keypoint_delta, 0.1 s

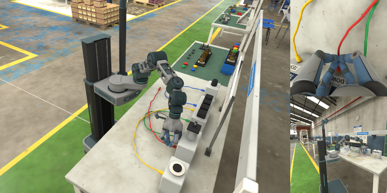R 198 801 657, -3 95 -31, 96 12 26, 5, tips 0 -11 153, 11 0 154, 0 13 154, -12 0 154. Base. Camera 866, 5 60 80, 100 -8 0

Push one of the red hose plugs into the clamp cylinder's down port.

R503501500510499498500497496t500529477i456500454m500455454r545500454 B500500501
